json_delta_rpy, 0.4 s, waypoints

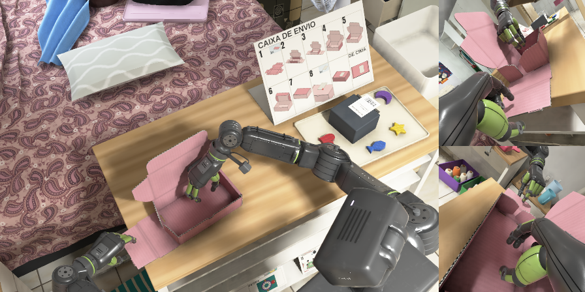R 552 34 68, 0 2 -100, 10 100 2, 40, tips 15 21 124, 24 75 125, 6 76 125, -10 40 66, -21 39 60. L 574 309 14, 11 -47 -88, -22 85 -48, 25, tips 15 -19 125, 15 -75 126, 7 -43 74, -10 -40 66, -22 -39 60. Base. Camera -99 410 1347, 48 -33 -81, -62 -78 -5

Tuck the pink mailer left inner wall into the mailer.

{"right": {"position": {"x": -0.5, "y": -1.1, "z": -13.6}, "rotation": {"roll": 0.1, "pitch": -0.4, "yaw": -0.4}, "grip": 0.10, "thumb": {"thumb_x": 0.0, "thumb_y": 14.6, "thumb_z": 0.0}, "index": {"index_x": 0.0, "index_y": -15.3, "index_z": 0.1}, "middle": {"middle_x": 0.0, "middle_y": -15.8, "middle_z": 0.0}, "ring": {"ring_x": -0.1, "ring_y": -0.2, "ring_z": -0.8}, "little": {"little_x": 0.3, "little_y": -0.1, "little_z": 0.1}}, "left": {"position": {"x": -0.3, "y": -0.4, "z": -10.4}, "rotation": {"roll": 0.0, "pitch": 0.0, "yaw": -0.4}, "thumb": {"thumb_x": -0.2, "thumb_y": -0.1, "thumb_z": -0.3}, "index": {"index_x": -0.1, "index_y": -0.2, "index_z": 0.0}, "middle": {"middle_x": 0.0, "middle_y": -0.7, "middle_z": 0.1}, "ring": {"ring_x": 0.7, "ring_y": -0.3, "ring_z": 0.7}, "little": {"little_x": 0.5, "little_y": 0.2, "little_z": -0.4}}, "base": {"forward": 0.0, "left": -0.1, "turn_left": 0.0}}
